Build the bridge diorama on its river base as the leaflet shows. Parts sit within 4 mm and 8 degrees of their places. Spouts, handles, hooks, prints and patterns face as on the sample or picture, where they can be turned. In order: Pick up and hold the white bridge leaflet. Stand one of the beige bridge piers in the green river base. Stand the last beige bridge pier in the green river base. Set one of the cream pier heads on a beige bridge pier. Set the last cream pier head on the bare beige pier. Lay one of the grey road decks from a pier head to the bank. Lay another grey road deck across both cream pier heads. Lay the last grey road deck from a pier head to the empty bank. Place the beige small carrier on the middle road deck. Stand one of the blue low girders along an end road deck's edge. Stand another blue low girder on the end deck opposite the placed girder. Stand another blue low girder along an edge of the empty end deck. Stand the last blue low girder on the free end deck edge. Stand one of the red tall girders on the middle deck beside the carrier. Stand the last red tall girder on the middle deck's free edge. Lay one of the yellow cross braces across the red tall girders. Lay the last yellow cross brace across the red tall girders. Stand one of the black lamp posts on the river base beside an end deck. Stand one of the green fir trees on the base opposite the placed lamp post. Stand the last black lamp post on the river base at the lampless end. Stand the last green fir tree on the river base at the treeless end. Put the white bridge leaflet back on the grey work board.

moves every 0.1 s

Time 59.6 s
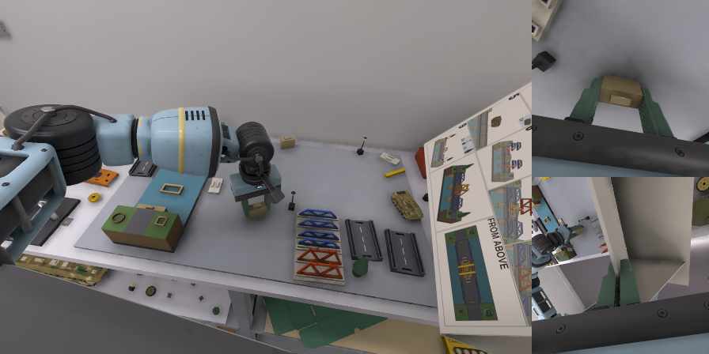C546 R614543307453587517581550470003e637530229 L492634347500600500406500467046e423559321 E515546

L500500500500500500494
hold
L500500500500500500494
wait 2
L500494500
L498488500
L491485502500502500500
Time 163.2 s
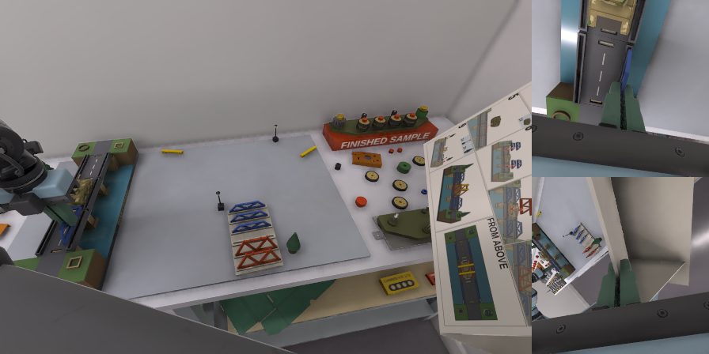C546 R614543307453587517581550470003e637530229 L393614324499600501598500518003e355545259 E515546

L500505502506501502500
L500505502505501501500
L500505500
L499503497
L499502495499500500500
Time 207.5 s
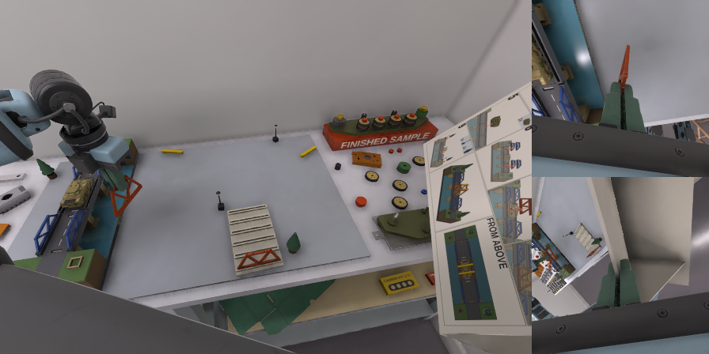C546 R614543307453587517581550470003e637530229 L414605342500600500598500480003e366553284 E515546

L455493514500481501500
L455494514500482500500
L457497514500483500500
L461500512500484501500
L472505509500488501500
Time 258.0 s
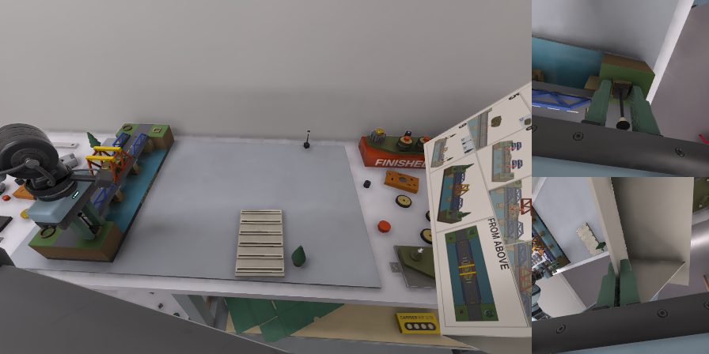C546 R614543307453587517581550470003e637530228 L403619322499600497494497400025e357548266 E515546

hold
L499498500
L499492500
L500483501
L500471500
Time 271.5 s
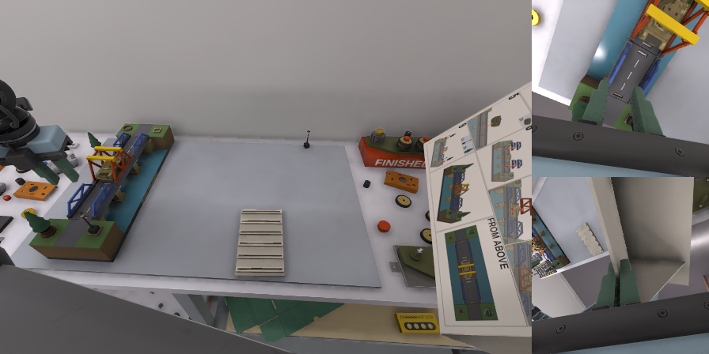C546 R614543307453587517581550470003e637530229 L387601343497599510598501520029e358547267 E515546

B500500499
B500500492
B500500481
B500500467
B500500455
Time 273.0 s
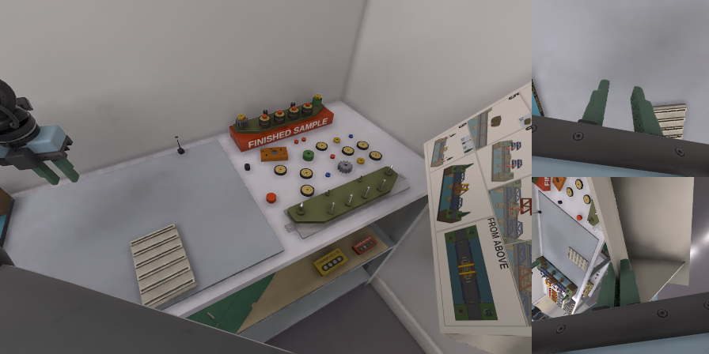C546 R614543307453587517581550470003e637530229 L387601343497599510598501520029e358547267 E515546

B500500478
B500500491
hold
hold
L503501506501498500500 B500500499
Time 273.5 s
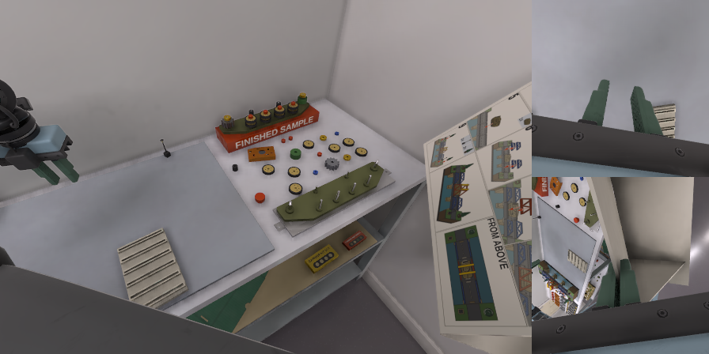C546 R614543307453587517581550470003e637530229 L387601343497599510598501520029e358547267 E515546

L507502514502495500500
L512504526503491501500
L516505537505488502500
L519506544506486502500
L520506546506484503500
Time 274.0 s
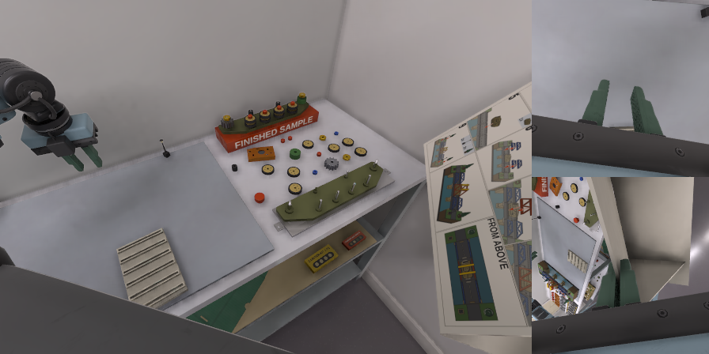C546 R614543307453587517581550470003e637530229 L394603359493598516593500538029e365553281 E515546

L521506547506484503500
L521505547506484503500
L520506547506484504500
L520506547506484505500e540506536
L520506546506485505500
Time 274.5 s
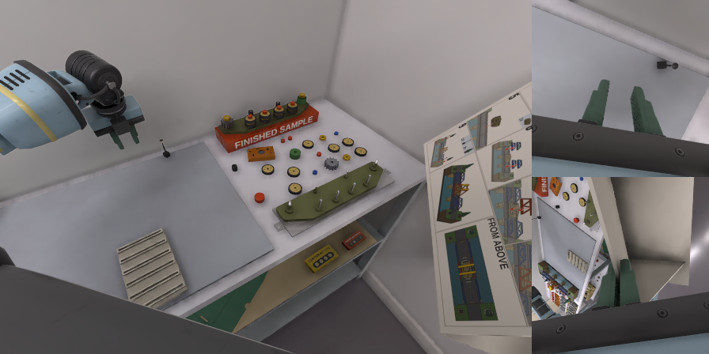C546 R614543307453587517581550470003e637530229 L405607384480595522577501564029e384560303 E515546

L519506545506485505500
L517510541505486505500
L515511537504487504500
L510512526503491503500
L505511514503495502500
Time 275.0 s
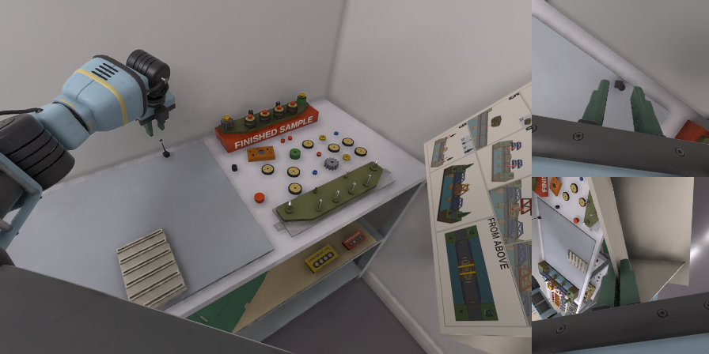C546 R614543307453587517581550470003e637530228 L414613404468592522559501581029e412561318 E515546

L501507506
hold
hold
hold
L499507499
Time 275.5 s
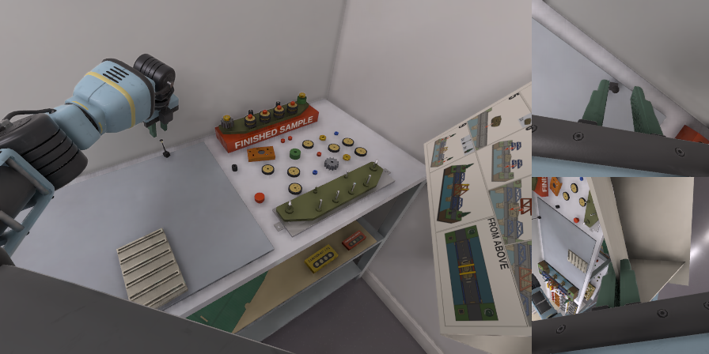C546 R614543307453587517581550470003e637530229 L414615406467591524557500582029e415561318 E515546

L497515499500499500500
L497525499
L499532499500499500500
L500534499
L500531500
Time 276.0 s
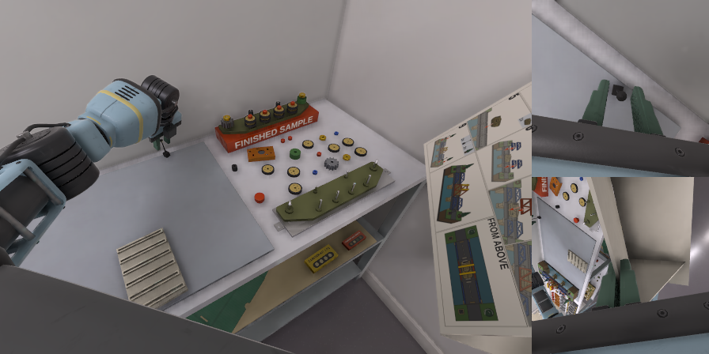C546 R614543307453587517581550470003e637530229 L413629405466591523556500583029e418567318 E515546

L500522500
L500513500
L500506500
hold
L500500500
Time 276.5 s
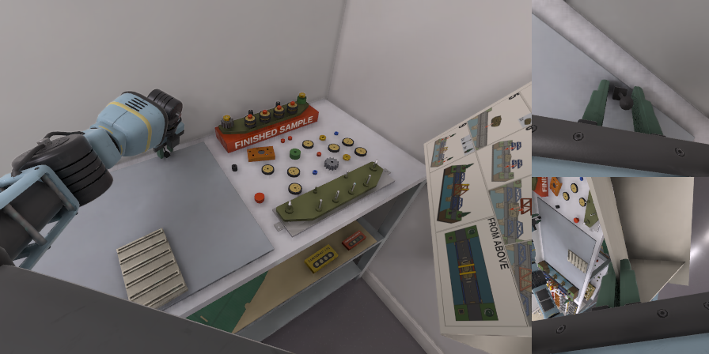C546 R614543307453587517581550470003e637530229 L413636405466591523556500583029e422570318 E515546

L500500500500500500494
hold
hold
L500500500500500500494
hold
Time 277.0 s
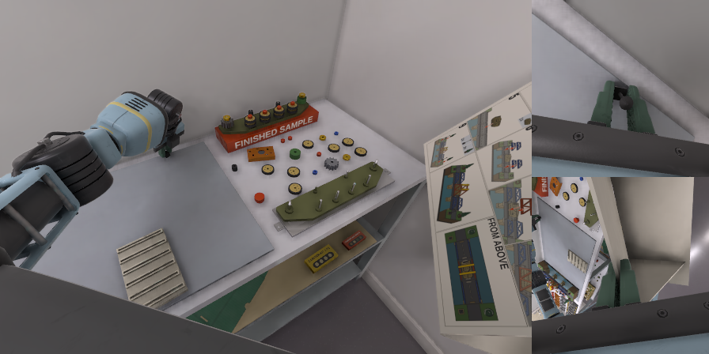C546 R614543307453587517581550470003e637530229 L413636405466591523556500583017e422570318 E515546

L500500500500500500494
hold
L500499500500500500495
hold
L500500500500500500495
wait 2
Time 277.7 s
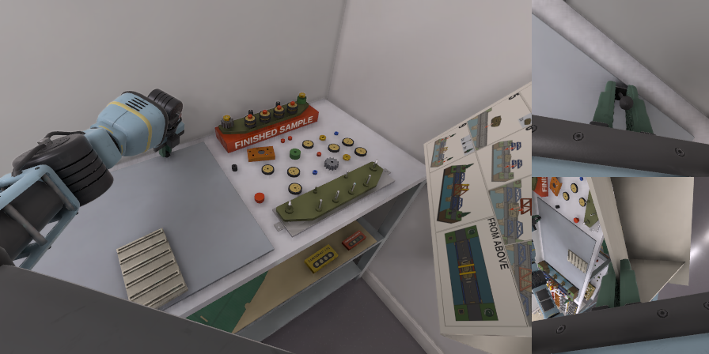C546 R614543307453587517581550470003e637530229 L413636405466591523556500583014e422570318 E515546

hold
L500494500
L498487499500499500500
L492483492500496500500
L484482483499492500500
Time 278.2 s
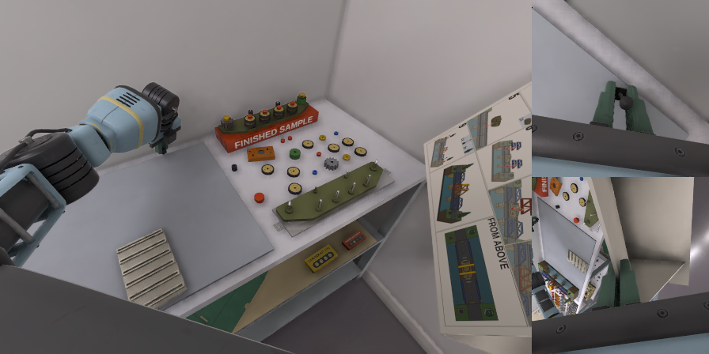C546 R614543307453587517581550470003e637530228 L411630403465591522553500585014e416568317 E515546

L473482474499487500500
L467483467499483500500
L464485464499481500500
L464485463500481499500
L465485463500481499500
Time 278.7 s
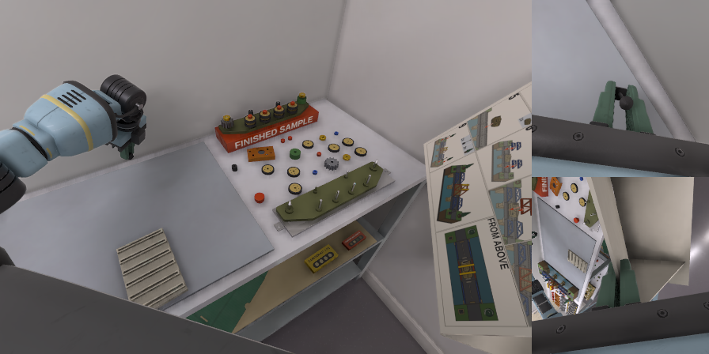C546 R614543307453587517581550470003e637530229 L393620385460591510523499597014e393566308 E515546

L464486463499481500500
L464485464499481500500
L465486464499481500500
L466486466499481500500
L469487468499483499500
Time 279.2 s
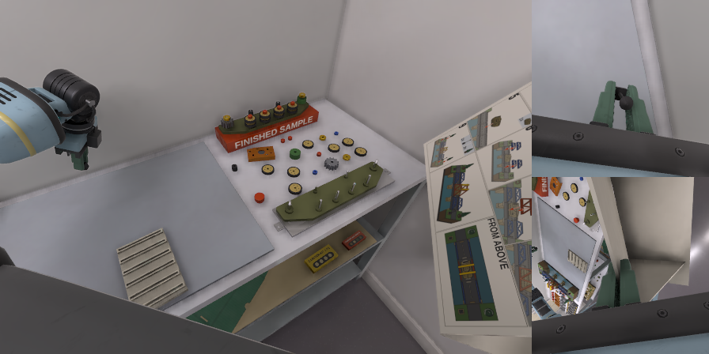C546 R614543307453587517581550470003e637530229 L374612365459591495487500599014e377562296 E515546

L477490476499488499500
L486494485500492500500
L494498494
L498499499
L500500500499500500500
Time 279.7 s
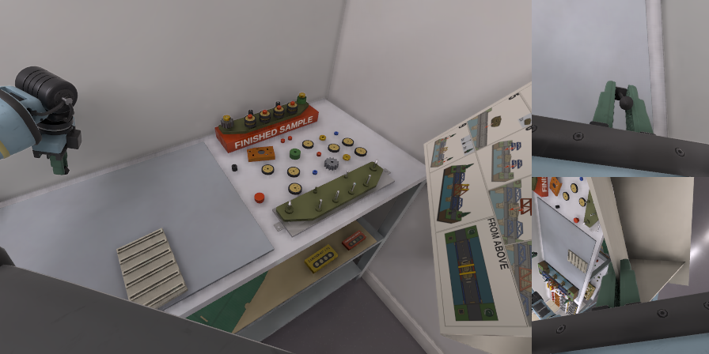C546 R614543307453587517581550470003e637530229 L369609359460591491477500597014e372560290 E515546

hold
hold
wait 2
B498502500
B494506501
B488512501
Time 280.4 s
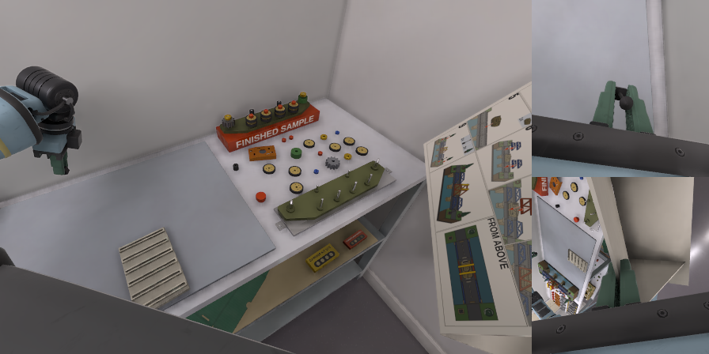C546 R614543307453587517581550470003e637530229 L368609359460591490477501597014e372560291 E515546

B481518501
B475524502
B471529502
B468532502
B466533502
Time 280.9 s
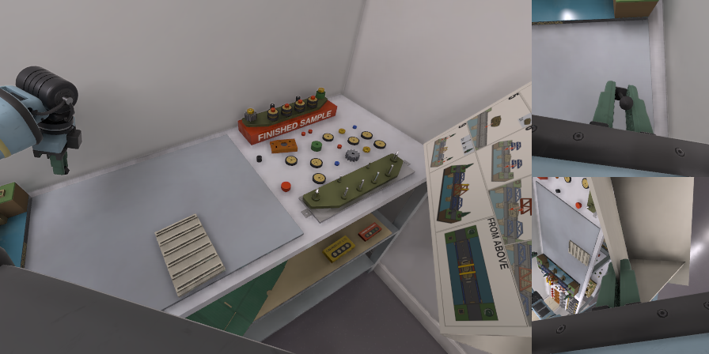C546 R614543307453587517581550470003e639530230 L369609359460591490477501597014e374560292 E515546

B465533502
B466533502
B468531502
B472528502
B476524502
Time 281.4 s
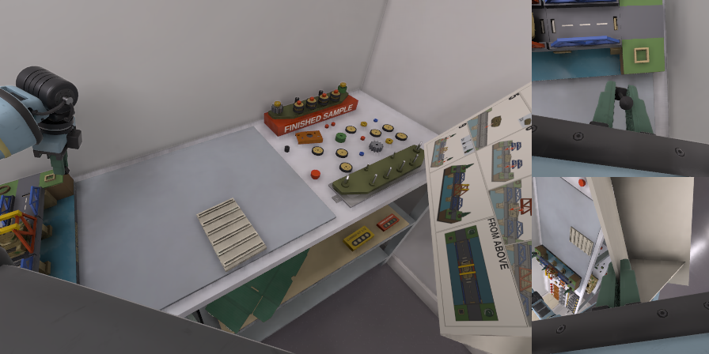C546 R614543307453587517581550470003e639530230 L369610360461591490477500597014e374560292 E515546

B481519502
B487513501
B494506500
hold
hold
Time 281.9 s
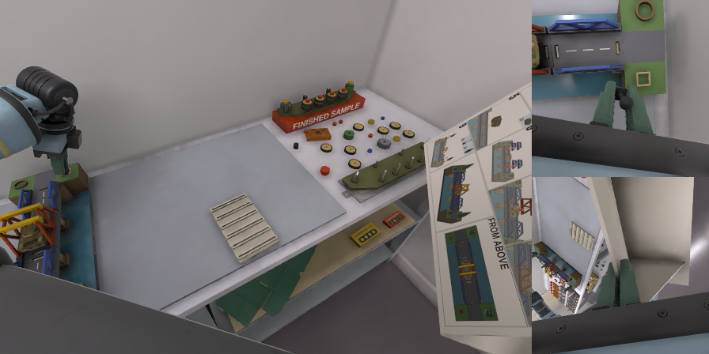C546 R614543307453587517581550470003e637530228 L369610359460591490477500597014e372560291 E515546

hold
hold
hold
hold
hold
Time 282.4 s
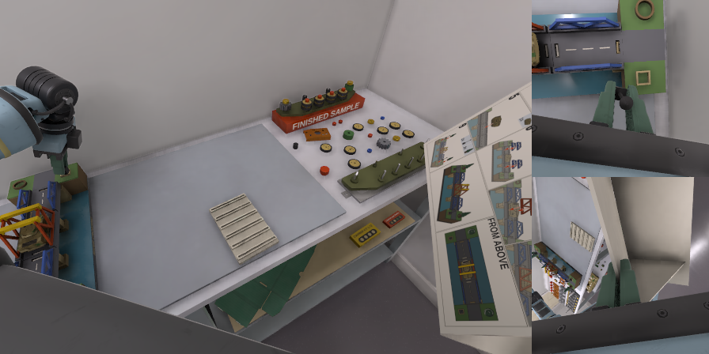C546 R614543307453587517581550470003e637530229 L369609359460591490477500597014e372560291 E515546

hold
L500500500
hold
L498500501500499500500
L496500503500497500500
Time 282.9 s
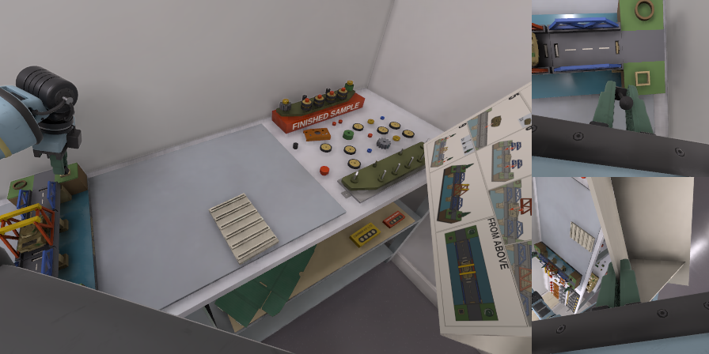C546 R614543307453587517581550470003e637530229 L368610360460591490476501597014e372560291 E515546

L493501507500493500500
L488502511500488500500
L486504513501486500500
L486506512501487500500
L489508509500490501500
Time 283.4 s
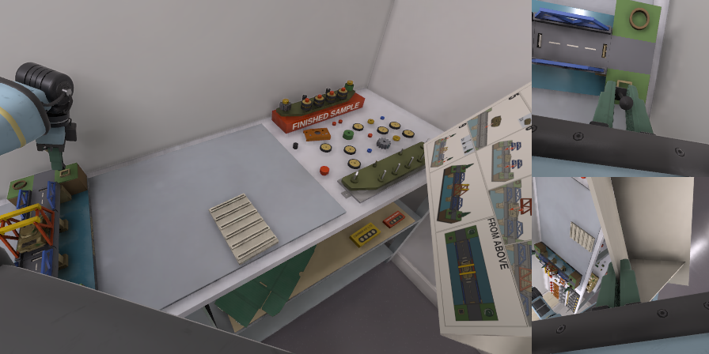C546 R614543307453587517581550470003e637530229 L362612365464592481455501589014e379561298 E515546

L493509506500494501500
L497507503501497501500
hold
hold
L499500500
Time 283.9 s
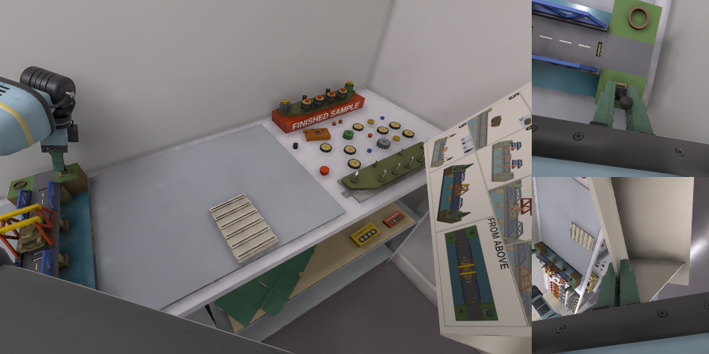C546 R614543307453587517581550470003e637530229 L360614366464591480451499587014e382562301 E515546

L499503499499500500500
L499506499498500500500
L500508499
L500508499
L500508500
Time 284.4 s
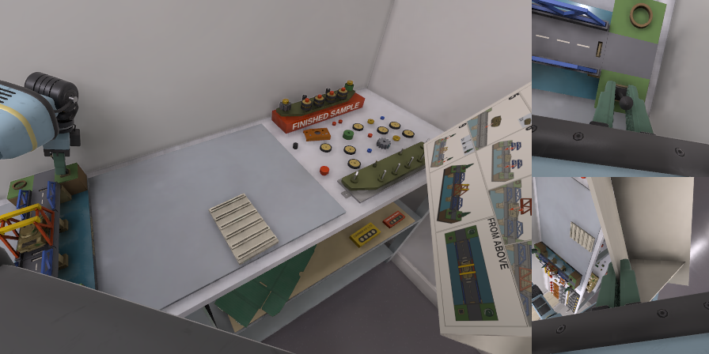C546 R614543307453587517581550470003e637530229 L360618366464591479451501587014e383563301 E515546

L500507500
L500505500
hold
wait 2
L499503500
L499501500499500500511
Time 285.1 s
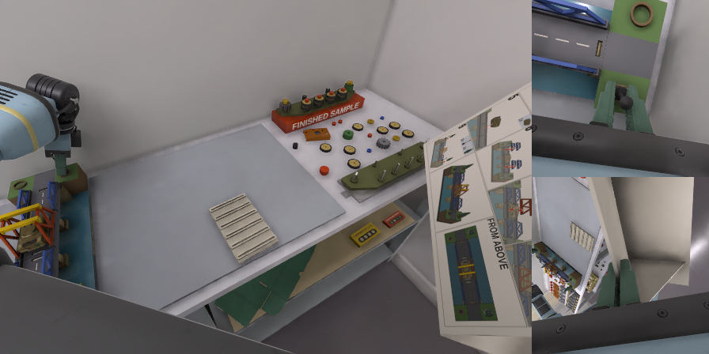C546 R614543307453587517581550470003e637530229 L360618366464591479451501587014e383564301 E515546

hold
hold
hold
L500498500
L500491500
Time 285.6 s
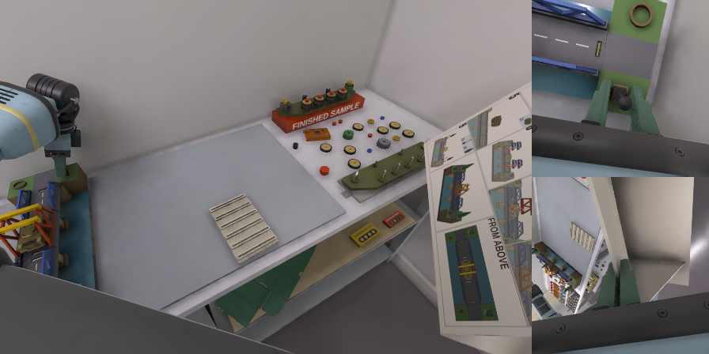C546 R614543307453587517581550470003e637530229 L360618366464591478451501587025e383563301 E515546

L500483500
L500470500
L500460499
L499464499
L496475498501500499500
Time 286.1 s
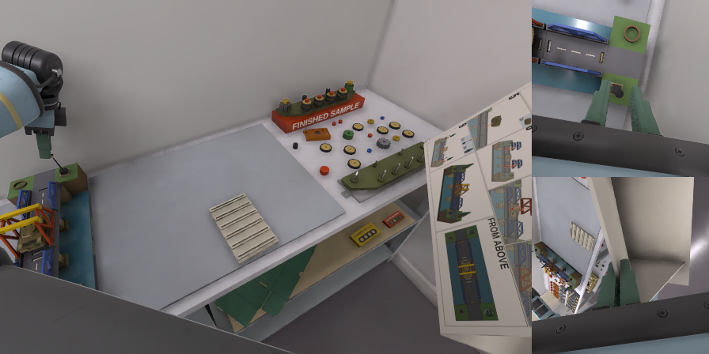C546 R614543307453587517581550470003e637530229 L360601366464591479451501587025e382558301 E515546

L487487491502500497500
L477497483503500494521
L468505476504499491500
L462510471505499490500
L460512470506500490500
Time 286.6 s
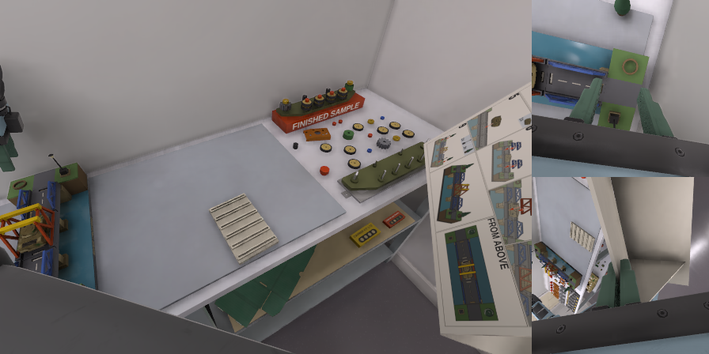C546 R614543307453587517581550470003e637530229 L344601354477596486451501587046e370555288 E515546

L460512470506500489500
L460513470506500489500
L460514470506500490500
L462516472506499490500
L466518475505499491500
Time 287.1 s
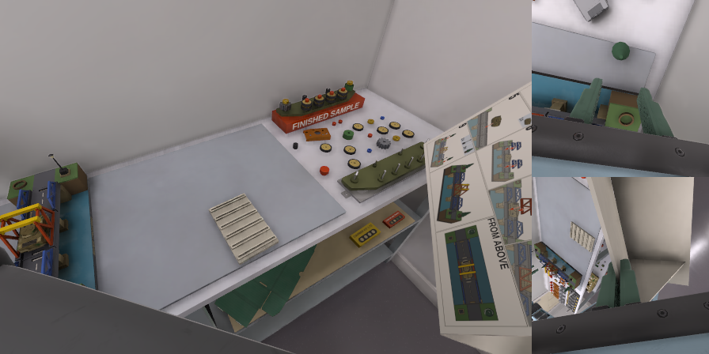C546 R614543307453587517581550470003e637530229 L323609338497600497450501587046e360550272 E515546

L477517483503500494500
L489514491502500497500
L496508497
hold
hold
